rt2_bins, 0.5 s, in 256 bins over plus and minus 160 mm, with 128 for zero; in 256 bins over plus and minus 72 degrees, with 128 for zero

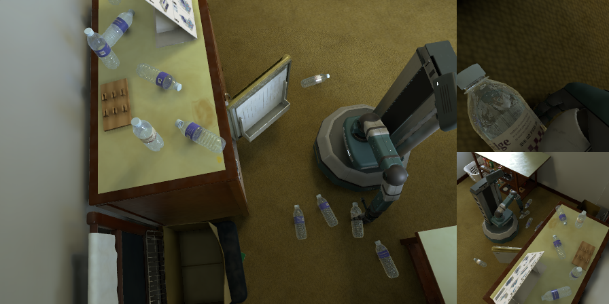R 106 450 37, 61 12 -79, -80 13 -59, 67, tips 15 4 125, 21 86 125, 4 87 125. Base. Camera 716 630 2001, 7 -36 -93, -99 11 -12

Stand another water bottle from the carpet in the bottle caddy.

0 128 128 126 128 128 128 114 128 137 128 128 121 127 128 124 128 128 128 128
